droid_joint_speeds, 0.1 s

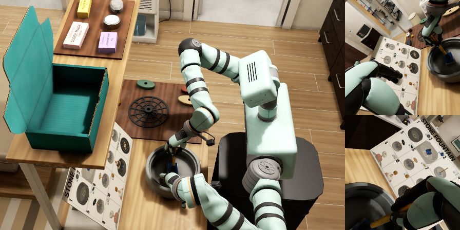R joints 127 30 -78 115 104 -97 127, 386 113 163, 5 2 -100, 94 34 5, 2, tips 13 31 104, 20 42 105, 5 49 105. L joints 112 114 -64 107 165 -102 12, 380 352 311, 0 0 -100, -65 76 0, 81, tips 13 10 103, 18 -89 104, 3 -90 105. Torso joints 188. Base. Camera 389 893 1345, 1 -63 -78, -100 -7 4

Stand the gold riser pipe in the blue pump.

[-0.05, -0.04, -0.06, 0.05, -0.11, 0.02, 0.08, 1.00, 0.000, 0.000, 0.000, 0.000, 0.000, 0.000, 0.000, 0.000, 0.000, 0.00, 0.00, 0.00, 0.00, 0.00, 0.00, 0.00, 0.00, 0.000, 0.000, 0.000, 0.000, 0.000, 0.000, 0.000, 0.000, 0.000, 0.000, 0.000, 0.000, 0.00]
